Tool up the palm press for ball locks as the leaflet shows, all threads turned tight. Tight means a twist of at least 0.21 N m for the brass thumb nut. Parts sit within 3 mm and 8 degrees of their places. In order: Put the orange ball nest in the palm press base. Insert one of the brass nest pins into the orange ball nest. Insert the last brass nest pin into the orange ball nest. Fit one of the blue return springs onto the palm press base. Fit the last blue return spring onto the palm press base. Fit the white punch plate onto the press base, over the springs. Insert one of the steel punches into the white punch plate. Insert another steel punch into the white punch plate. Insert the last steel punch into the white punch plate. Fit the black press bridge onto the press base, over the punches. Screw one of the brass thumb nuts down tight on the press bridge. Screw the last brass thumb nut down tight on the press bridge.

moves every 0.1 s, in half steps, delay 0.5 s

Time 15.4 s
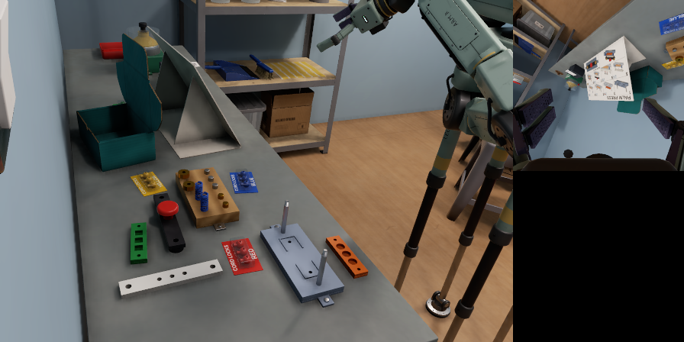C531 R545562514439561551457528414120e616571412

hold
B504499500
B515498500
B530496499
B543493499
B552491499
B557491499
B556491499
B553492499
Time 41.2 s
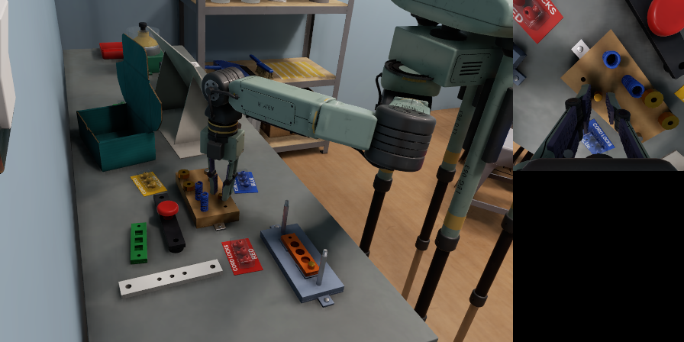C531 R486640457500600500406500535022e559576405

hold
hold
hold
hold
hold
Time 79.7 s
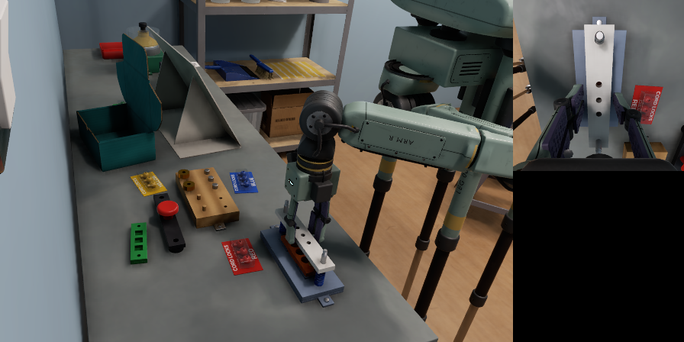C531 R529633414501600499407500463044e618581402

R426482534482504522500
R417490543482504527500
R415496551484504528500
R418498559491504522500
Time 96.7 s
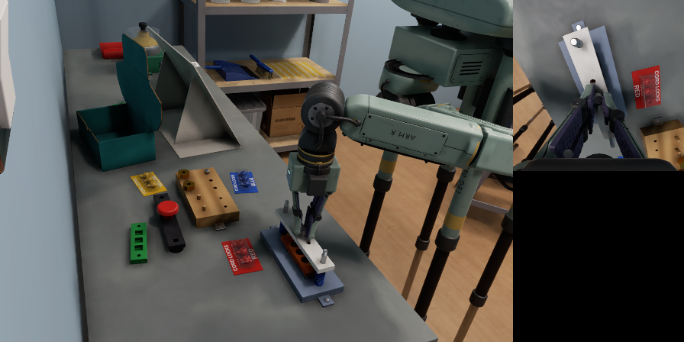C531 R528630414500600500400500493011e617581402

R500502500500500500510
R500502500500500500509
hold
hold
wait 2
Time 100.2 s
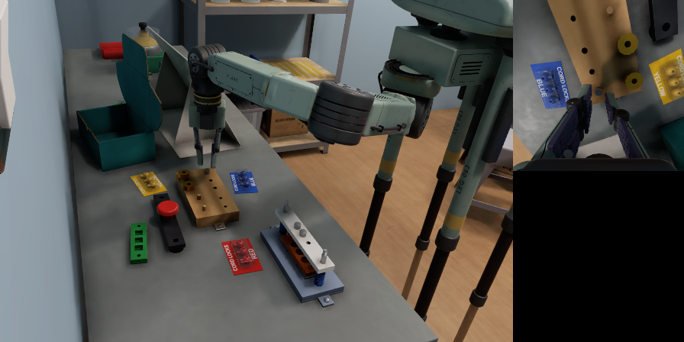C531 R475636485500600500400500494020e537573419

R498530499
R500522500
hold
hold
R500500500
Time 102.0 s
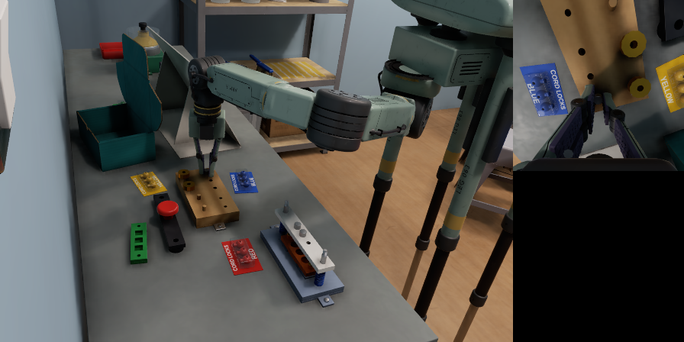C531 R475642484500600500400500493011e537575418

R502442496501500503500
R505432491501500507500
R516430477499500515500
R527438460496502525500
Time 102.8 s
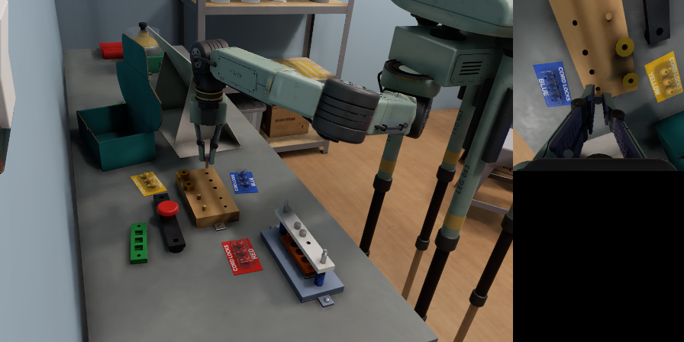C531 R476628483495600500400495493011e543568416

R563484413490502497500
R565488414491502495500
R566492412492502494500
R565496410490504493500
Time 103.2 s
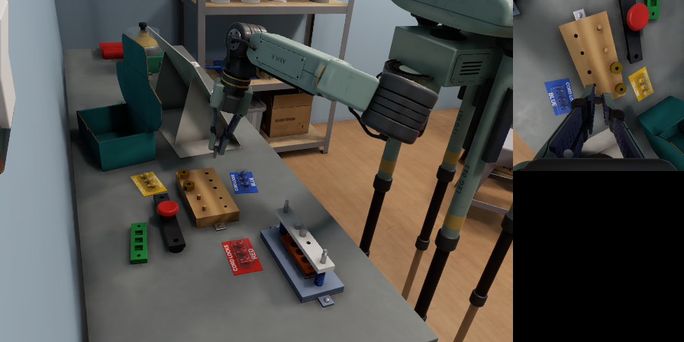C531 R485617469473596496404473496011e567565406

R564498411490502493500
R563500413493502492500
R565504414496502487500
R565508414500502482500
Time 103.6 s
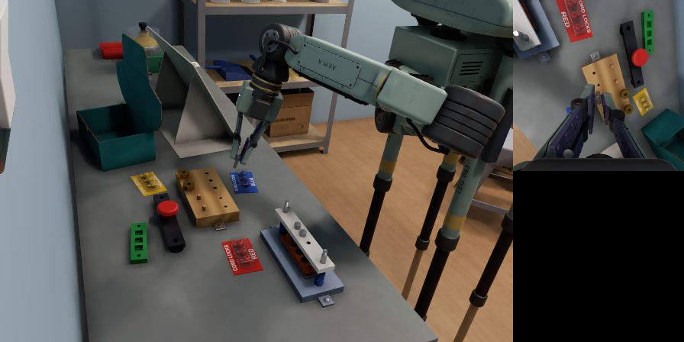C531 R499613450473596490404473499011e589568402

R563514418510504476500
R559522425518502473500e539500511
R547530439518502478500e530492511
R536536453515500483500e516506504
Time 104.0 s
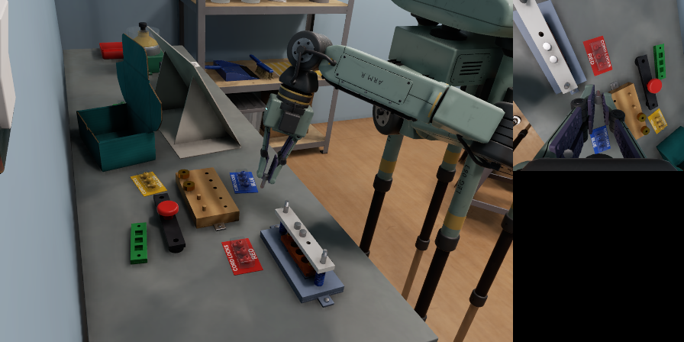C531 R513613431478596485403478503011e609573402

R521536473509500491500
R508530488
R501516498
hold
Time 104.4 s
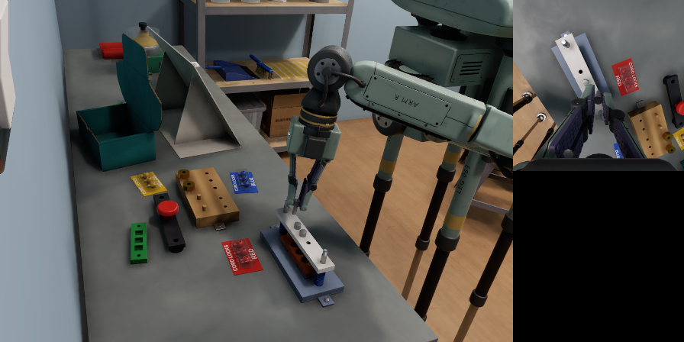C531 R527617414494600494400494503011e619575404

R500500500
hold
hold
hold
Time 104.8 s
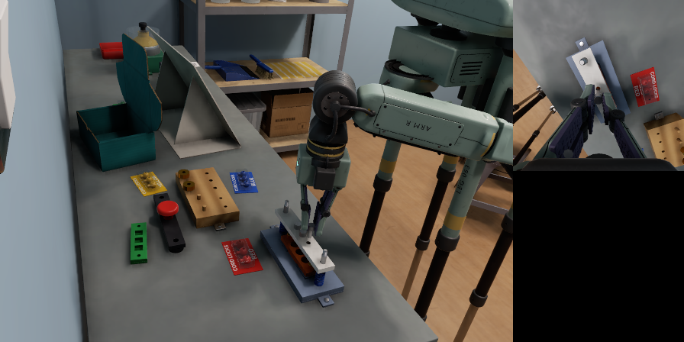C531 R531624409500600500400499504011e620578404

R500500500501500498500
R500502500
R497506501
R497508501
R500510500
R502510501
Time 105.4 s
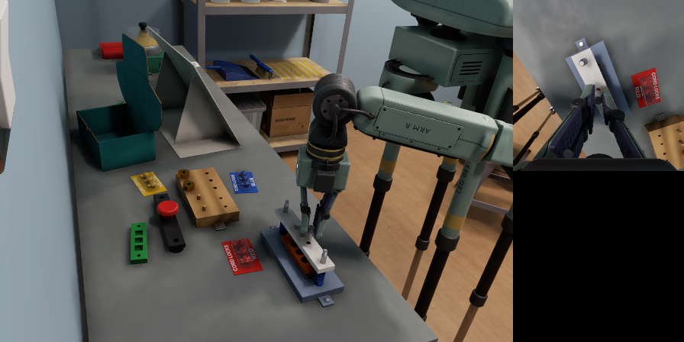C531 R531624409500600500400500504011e620578404

R500510500
R500510500
R500510500
R500508500
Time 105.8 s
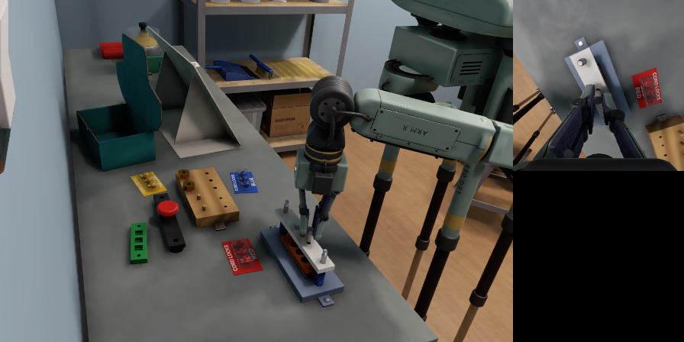C531 R531626409500600500400500504011e620579403

R500508500
R500510500
R500510500
R500510500
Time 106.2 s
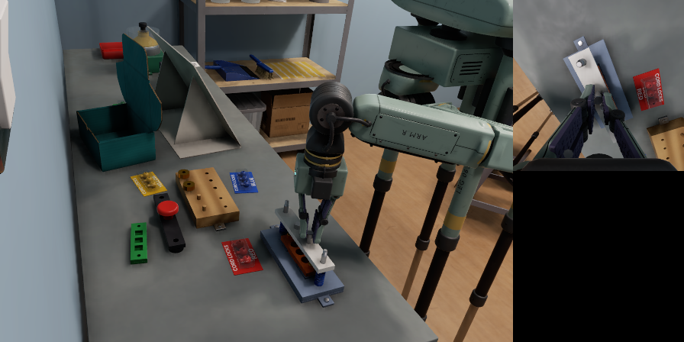C531 R531628409500600500400500504011e620580403

R500508500
hold
hold
R500500500498500499510
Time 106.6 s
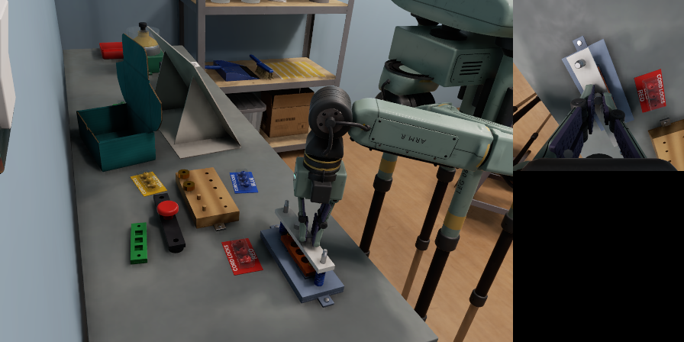C531 R531630409500600500400500504011e620581403

R500500500498500499509
hold
hold
hold
hold
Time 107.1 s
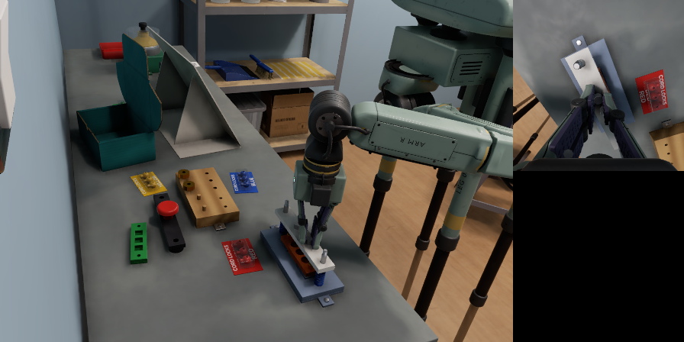C531 R531631409500600500400500504011e620582403

R500482500
R497462501500500500540
R483456507498502504540
R466458514492504507540
R446468522486510513538
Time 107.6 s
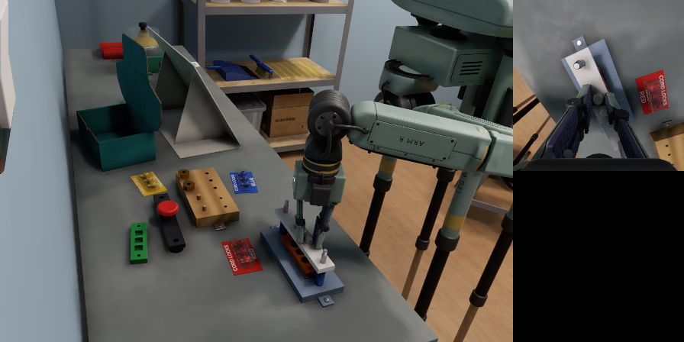C531 R531631409501600500400501504020e620581403

R432480528479516519500
R429490529477520522500
R426494529480524521500
R414496536485530515500
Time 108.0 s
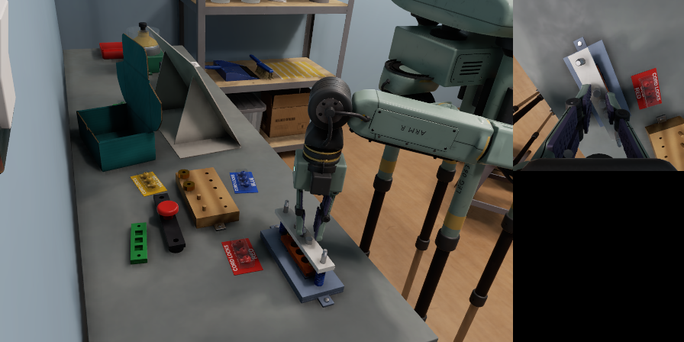C531 R528623410499600498400499505027e617577403

R405498541491532509500
R401500543495534504500
R401502543495534502500
R399502542496534500500
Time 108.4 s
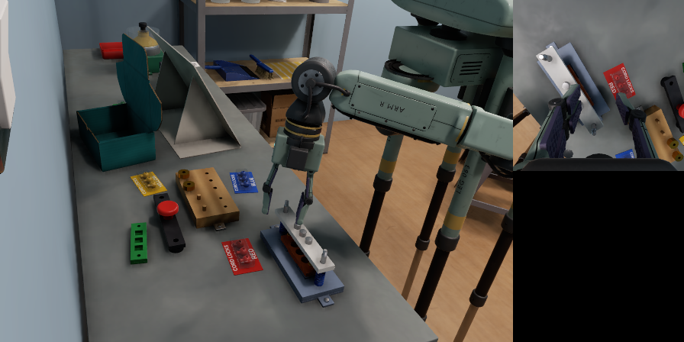C531 R513619415484597484403487519061e608575401

R398506544495534497500
R398512544491534491500
R406518542489530487500
R422526534489520487500
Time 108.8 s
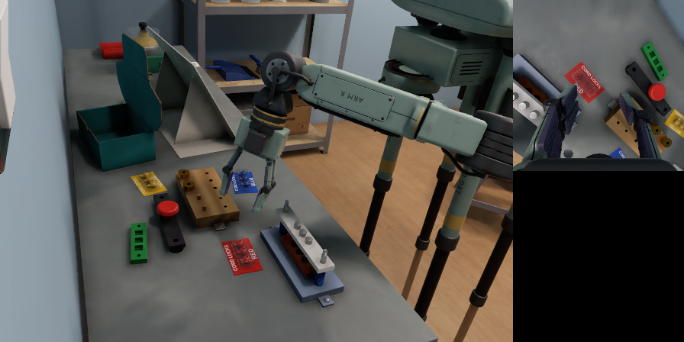C531 R492619425475595484411484543062e587574400

R437532526489512490500
R463532515494506495500
R483530507
R496518500
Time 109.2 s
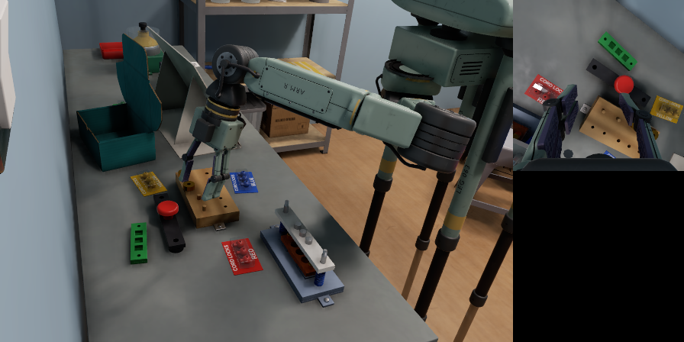C531 R470621434476596485424491565062e563572405

hold
hold
hold
R500500500
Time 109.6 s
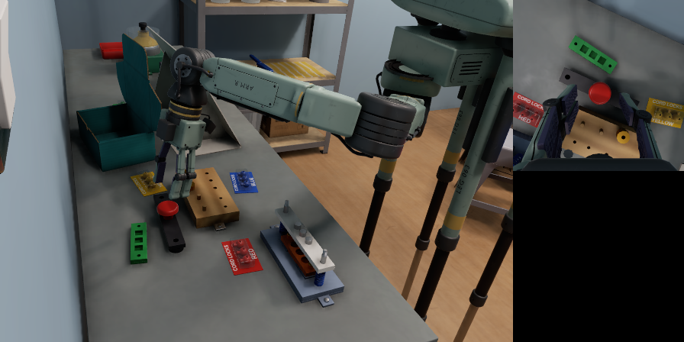C531 R459627439481596481430500571062e550574410

R500504500
R502518501
R503534499498502499500
R501542498
R500540500
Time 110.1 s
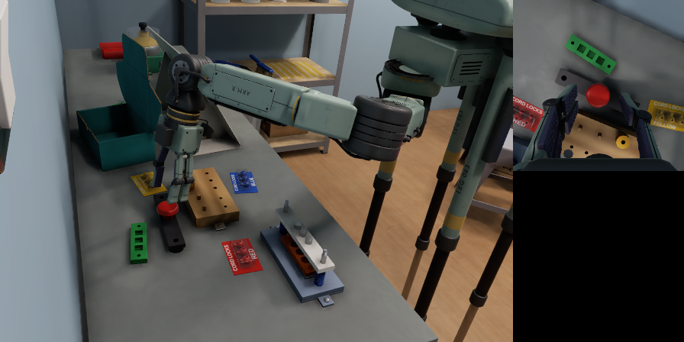C531 R458629439481596481430500571062e551574410

R502532501
R502524501
R500512500
hold
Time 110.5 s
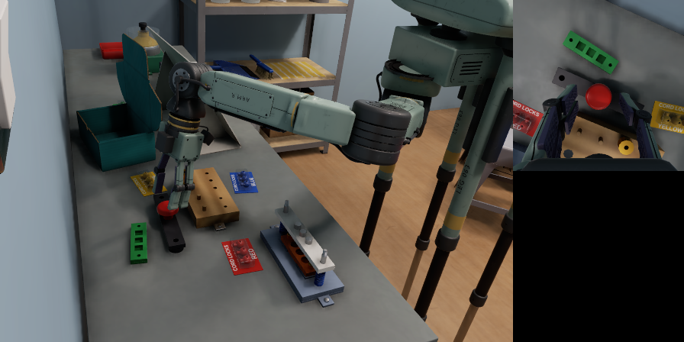C531 R459635439481596480430501572062e550577409

hold
hold
R500498500500500500473
hold
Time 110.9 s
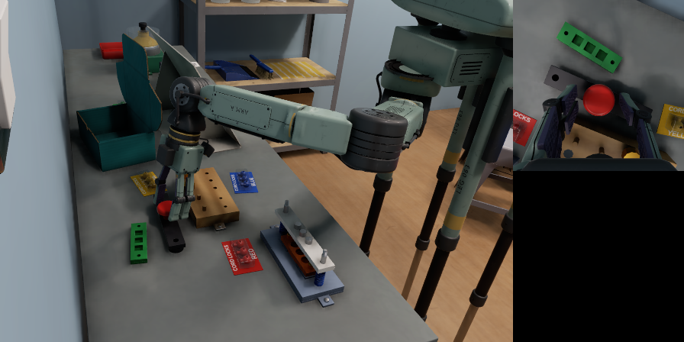C531 R459640439481596480430501572062e550579408

hold
hold
hold
hold
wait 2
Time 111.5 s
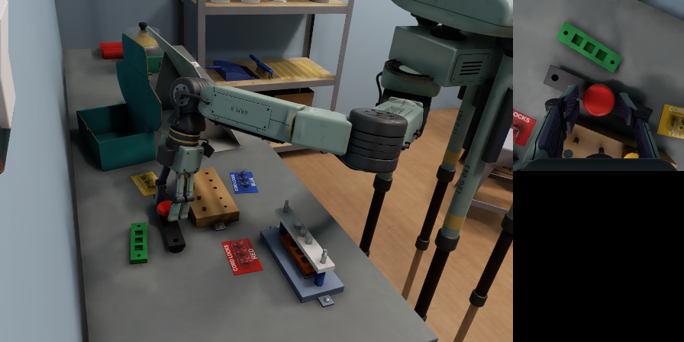C531 R459640439481596480430501572051e550579408

hold
hold
R500484500
R500466500
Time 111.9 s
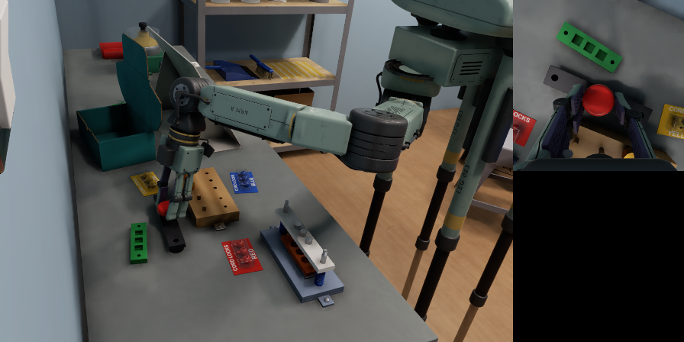C531 R459640439481596480430500572044e550579408

R504444497502500505500
R509430496504500509500
R522422491506502510500
R535418489507502513500
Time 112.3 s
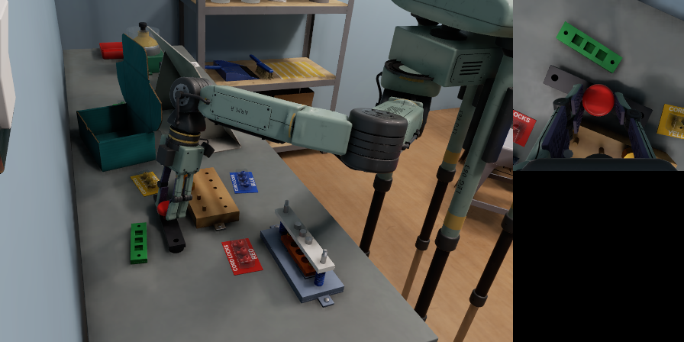C531 R459640439481596481430501572044e550579408

R549426483506500510500e570488478
R564436477503500506500
R576450474502500501500
R585456470500500496500
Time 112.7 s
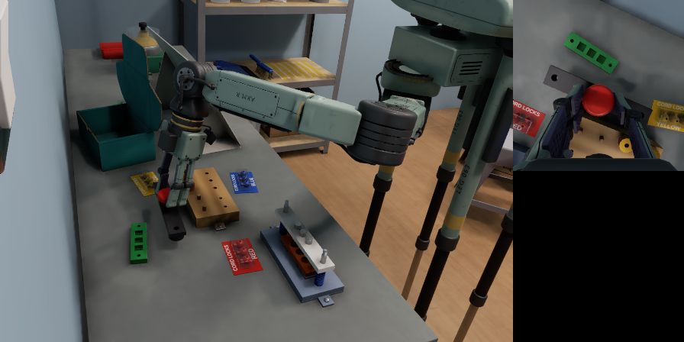C531 R460627439476596483430496572044e557573407

R592466466497498494500
R596474466497498494500
R599482466497498492500
R596490466497498492500
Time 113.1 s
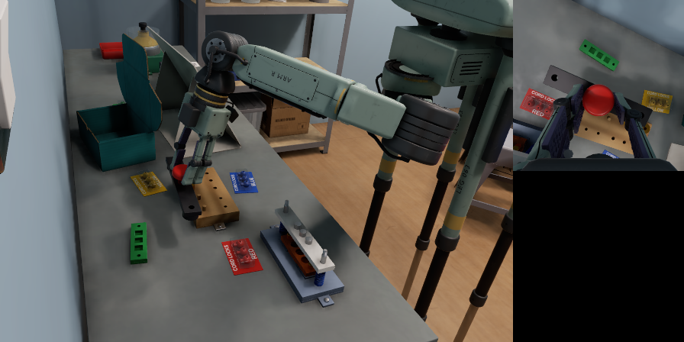C531 R472612434470594486431489572044e573570403

R599496466496498491500
R597500465496498491500
R595506464497498492500
R591514468497498492500
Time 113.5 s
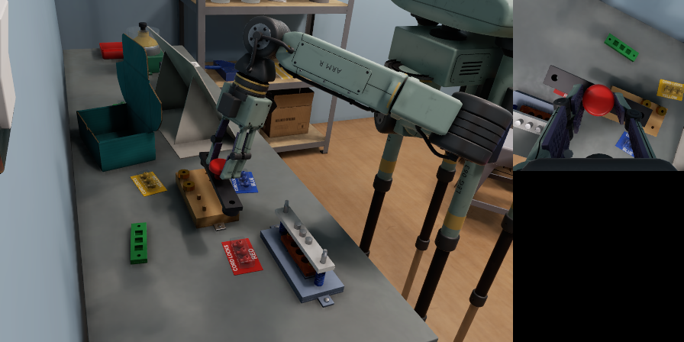C531 R493605428473595484430492571044e592568401

R574528475
R552536482
R531536489501500498500
R513528496
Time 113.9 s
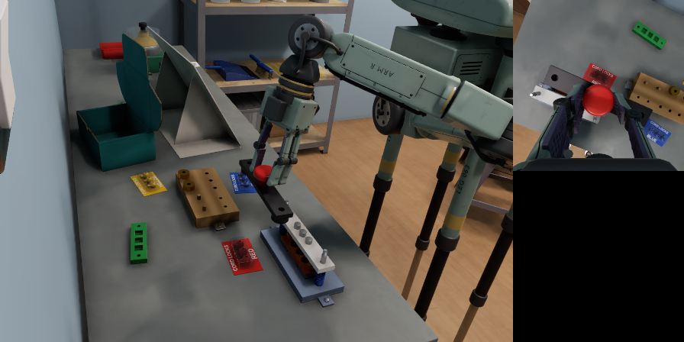C531 R514604420478596481429498571044e612572403

R503516499
hold
hold
hold
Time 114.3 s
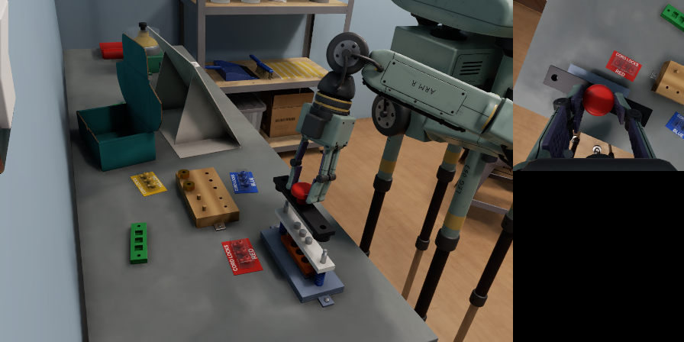C531 R528611415481596480429501570044e624579405

hold
hold
R502500501
R503502499
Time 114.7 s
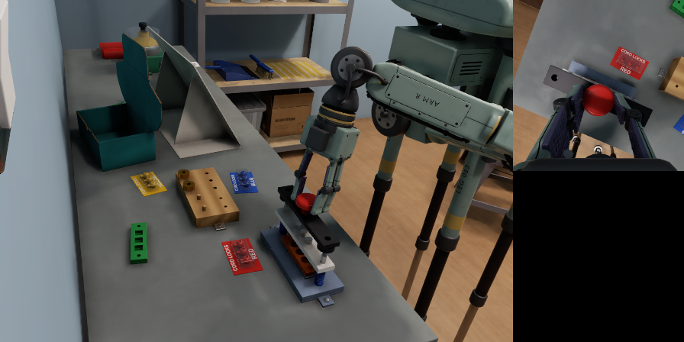C531 R529614415482596480429501570044e625580405

R503506499499500502500
R500508500
R500508500
R500508500
R502508501
R500508500
R500508500
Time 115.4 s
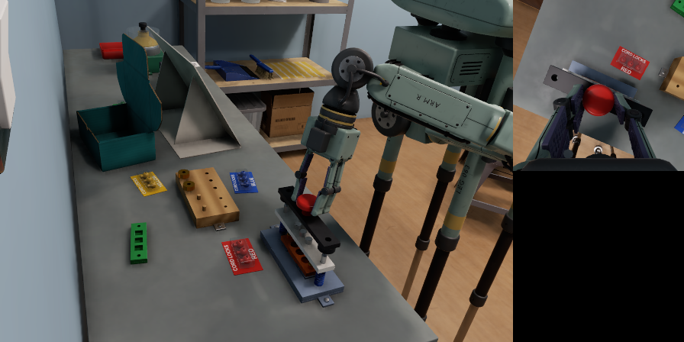C531 R529615415481596480429501570044e626581405

R499508502
R499508502
R500508500
R502508501
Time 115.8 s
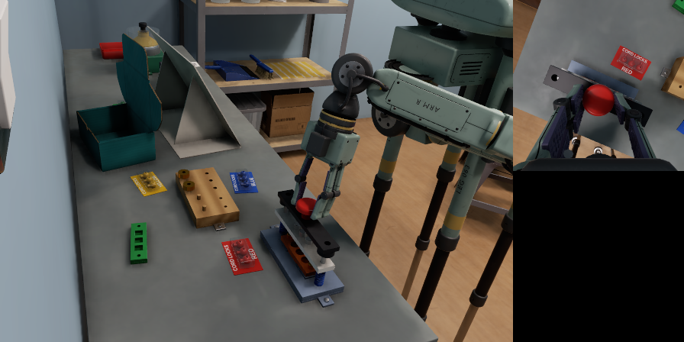C531 R530617415481596480429501570044e626582405

R502508501
R500510500
R500510500
R500508500
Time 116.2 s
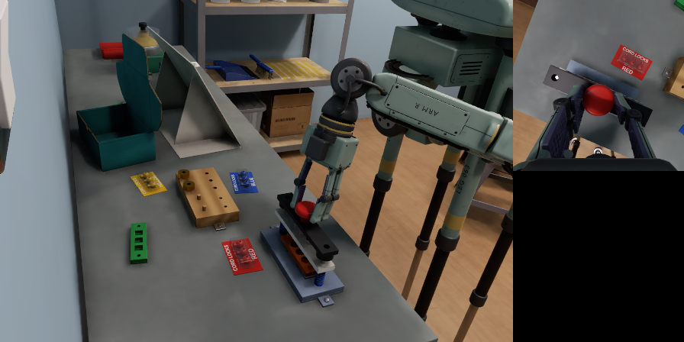C531 R529619415481596480429501570044e626583405

R500506500
hold
R502500501
hold
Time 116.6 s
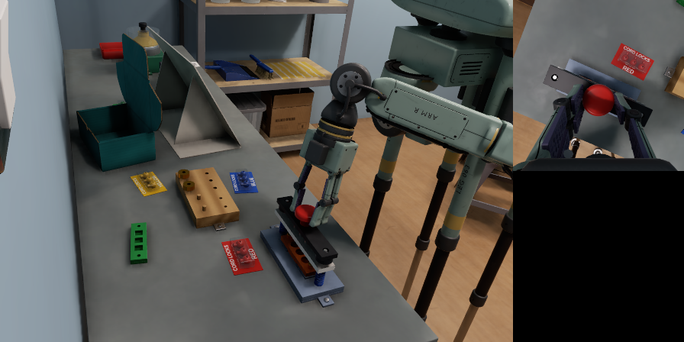C531 R529621415481596480429500570044e626584405

hold
R500500500501500498514
hold
R500500500500500500500
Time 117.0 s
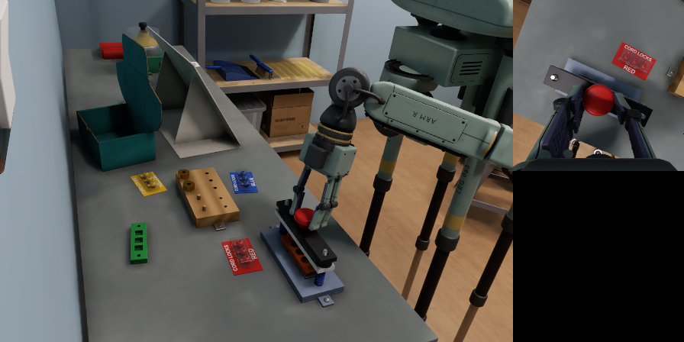C531 R529623415481596480429501570044e626585405

hold
hold
hold
hold
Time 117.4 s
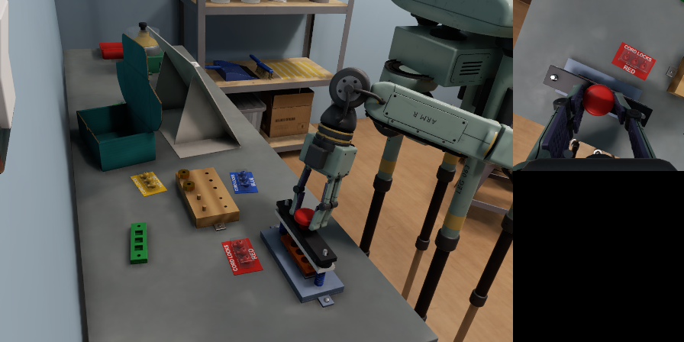C531 R529623415481596480429501570045e626585405

hold
R500482500
R499464502500500500480
R491458509
R478462520502498501500
R455470540504494502500
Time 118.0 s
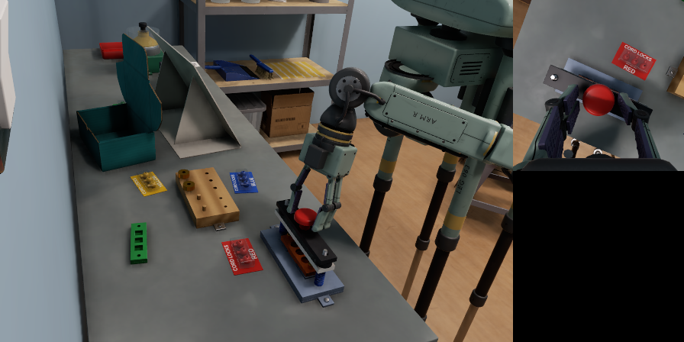C531 R529623415481596480429500570058e626585405

R437482557505488503500
R427492568510480507500
R423496571512476511500
R419500573513472514500
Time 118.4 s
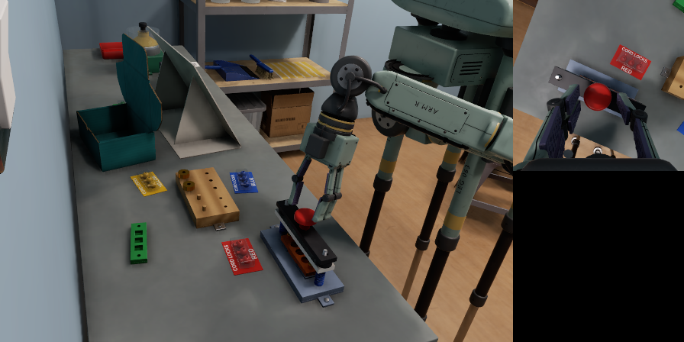C531 R528615416481596480429500570048e623579404

R418502575514470512500
R418504575515470510500
R419506573515472510500
R418510575515472510500
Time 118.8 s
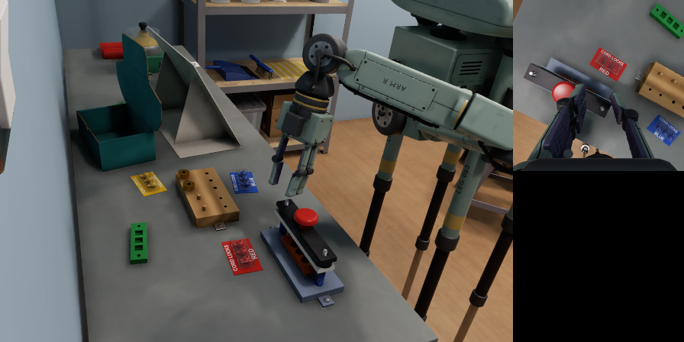C531 R514612429479596483421494561038e604571402

R420512571515472510500e405506514
R421516570515472510500e401528512
R423522571517472506500e404524520
R430528565515472497500e404510534
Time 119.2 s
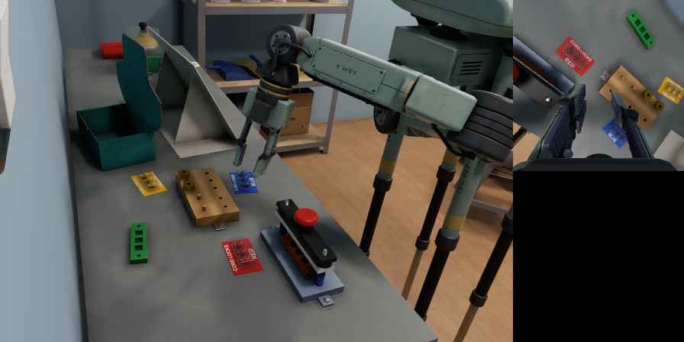C531 R496612445475596488411482541038e583565403

R437532560512474486500
R447538549510480476500
R457544541508484471500
R466552532508488472500
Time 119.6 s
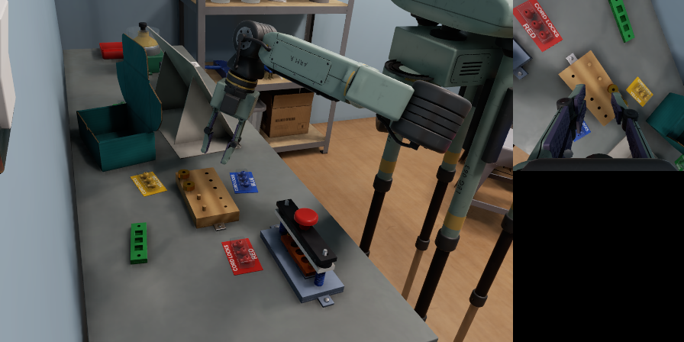C531 R479615461471596493406473519038e561568407

R477554522504492479500
R489544512502496488500
R495530504
R500518500501500498500
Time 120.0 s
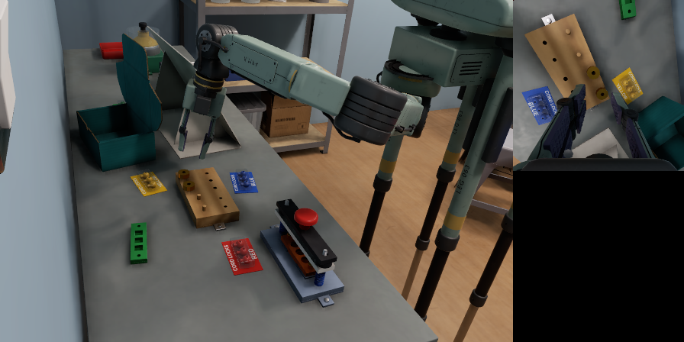C531 R466623473486599497401486499038e540570417

R500506500
hold
hold
hold
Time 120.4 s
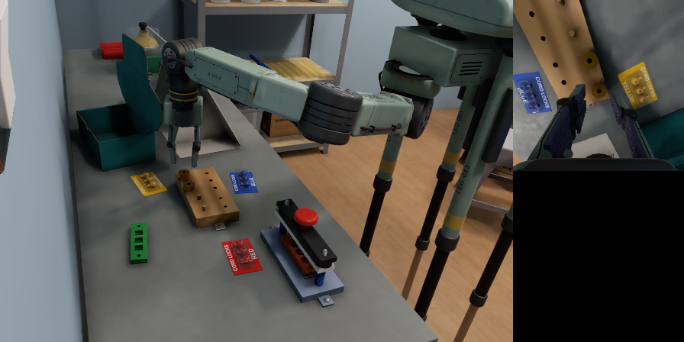C531 R461633478500600500400500493038e532575422

hold
R500488500500494500500
R500478500500488500500
R500476500500480500500
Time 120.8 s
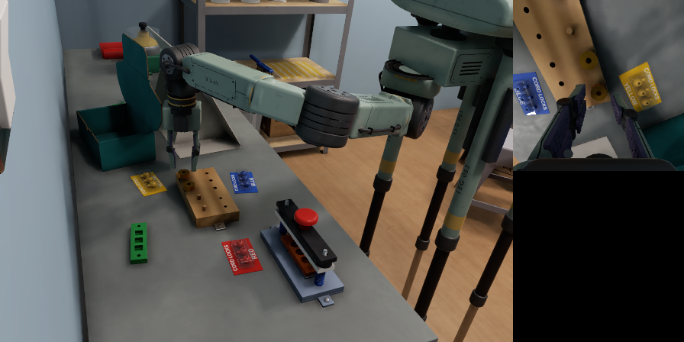C531 R461634478501600500400501494038e532575422

R500478500500472500500
R500478500500466500500
R500480500500464500500
R500480500500464500500
R500480500500464500500
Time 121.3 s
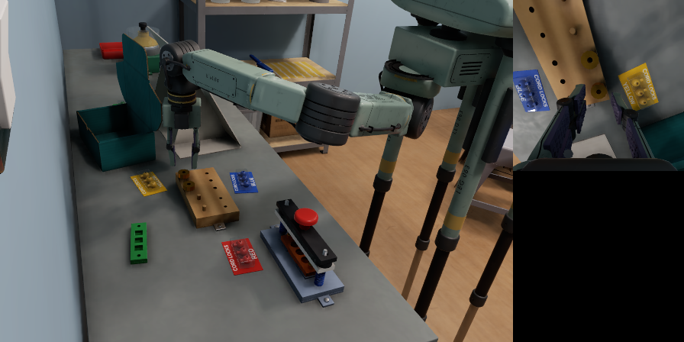C531 R461631478500600500401500487038e532573422

R500480500500464500500
R500482500500464500500
R500492500498466499500
R500504500500464500500
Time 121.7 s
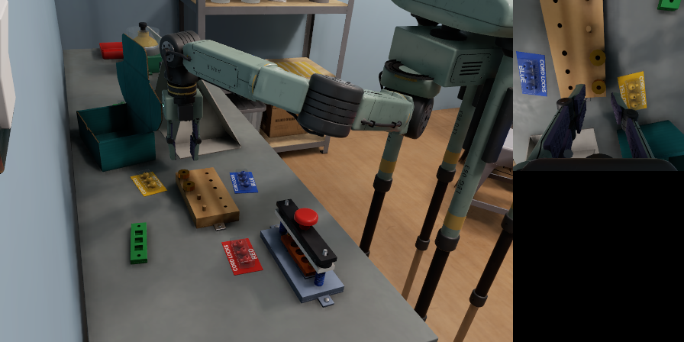C531 R461627478500600500407500462038e533569423

R500514500500464500500
R500518500500464500500
R500518500500466500500
R500520500500464500500e498514495
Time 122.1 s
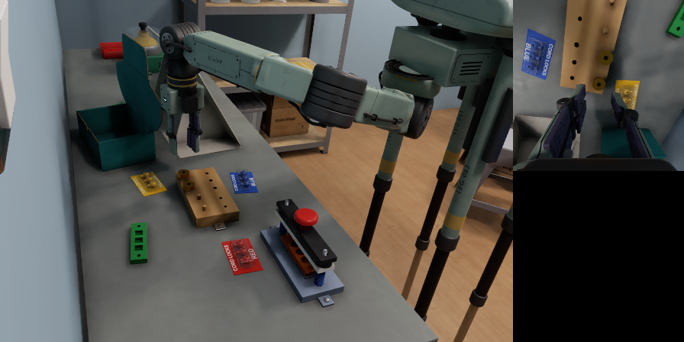C531 R461622478500600500421500439038e534566424

R500520500500464500500e493530492
R500520500500466500500e495524493
R500520500500470500500
R500520500500476500500
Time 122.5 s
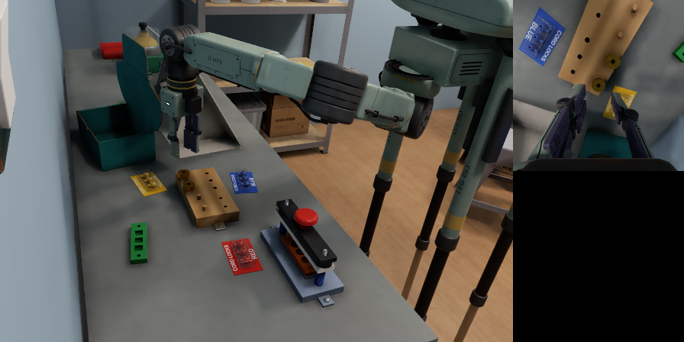C531 R461626478500600500441500420038e534565424

R500520500500484500500
R500518500500490500500
R500510500
R500504500500498500500
